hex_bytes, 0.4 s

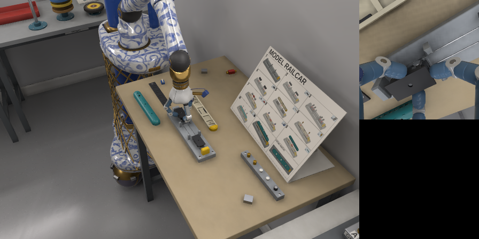R -20 906 1017, 1 100 -3, -59 -2 -81, 33, tips 0 -26 132, 21 11 132, -21 11 132. Base. Camera 950, -2 67 74, 100 3 0

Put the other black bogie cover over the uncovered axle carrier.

8027FF865821816805E0E800800800800800800800800800800800800
